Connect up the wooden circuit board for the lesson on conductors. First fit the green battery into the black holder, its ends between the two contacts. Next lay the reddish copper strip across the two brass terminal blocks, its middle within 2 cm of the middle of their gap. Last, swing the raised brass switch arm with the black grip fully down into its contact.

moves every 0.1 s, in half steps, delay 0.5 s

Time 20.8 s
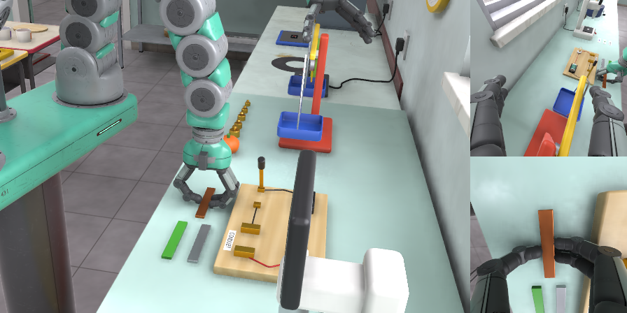C527 R495645476500600500599500484015t500483629i512515630m488515630e468519482 L563574546521558422403502476126t500575645i512426647m488426647e491510611

R500484500
R500478500i500491496m500491496
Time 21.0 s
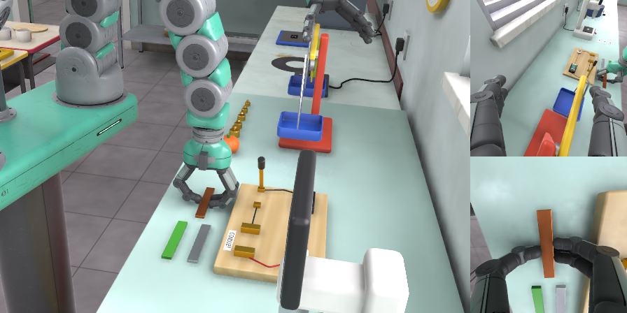C527 R495645476500600500599500484015t500482629i512513630m488514630e468519482 L563574546521558422403502476126t500575645i512426647m488426647e491510611

R500474500t500511494i500490496m500490496e485484509
R500462500
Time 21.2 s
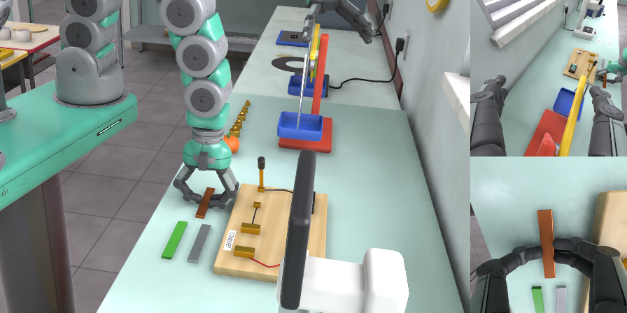C527 R495646476500600500599500484013t500484628i512514629m488514629e468519482 L563574546521558422403502476126t500575645i512426647m488426647e491510611

R501450493
R505450467
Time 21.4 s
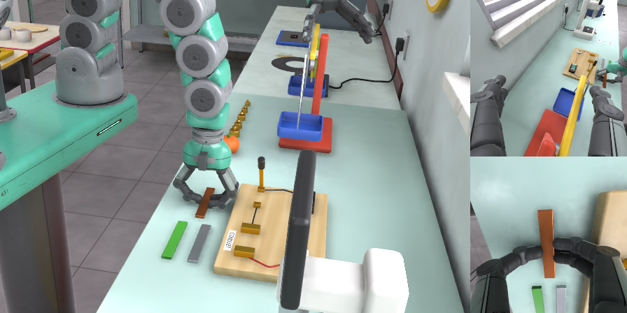C527 R495645476500600500599500484012t500484629i512513630m488513630e467518482 L563574546521558422403502476126t500575645i512426647m488426647e491510611

R504460438t500512492m500491495
R506476418
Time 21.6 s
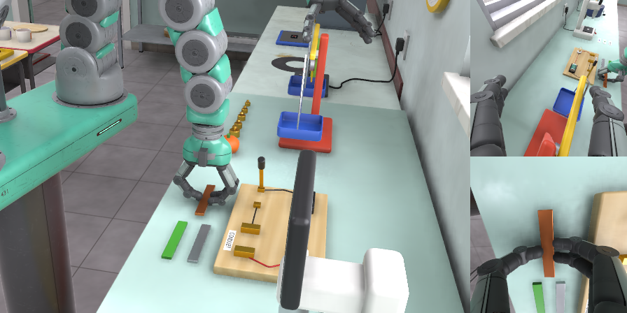C527 R495643476500600500599500484012t500484629i512513630m488513630e466517482 L563574546521558422403502476126t500575645i512426647m488426647e491510611

R511488411
R522496410
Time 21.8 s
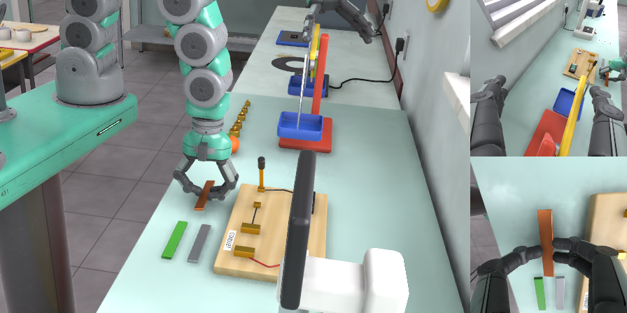C527 R495639476500600500599500484012t500484630i512513630m488513631e464515483 L563574546521558422403502476126t500575645i512426647m488426647e491510611

R535498415
R551498425
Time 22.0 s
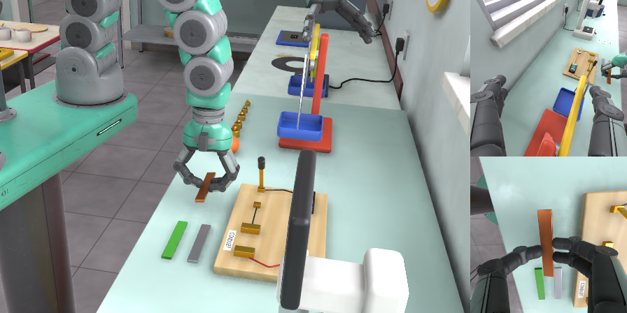C527 R495634474500600500599500484012t500484630i512513631m488513631e462511481 L563574546521558422403502476126t500575645i512426647m488426647e491510611

R563498437
R561502452
